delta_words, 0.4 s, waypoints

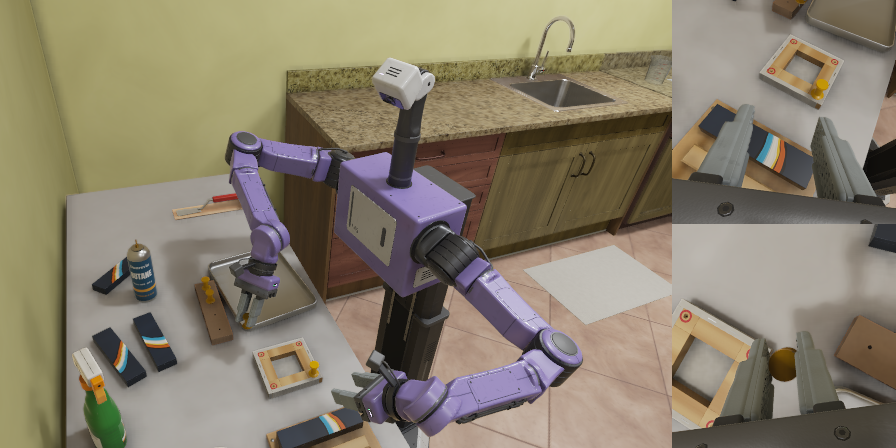R -152 873 850, -23 87 -44, -89 0 46, 22. L 88 796 606, -59 58 57, 70 0 72, 48. Base. Camera 987, 4 56 83, 100 -8 0

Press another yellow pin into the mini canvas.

R right 97 down 5 near 87 ccw 2 close 6 L down 1 B500500500
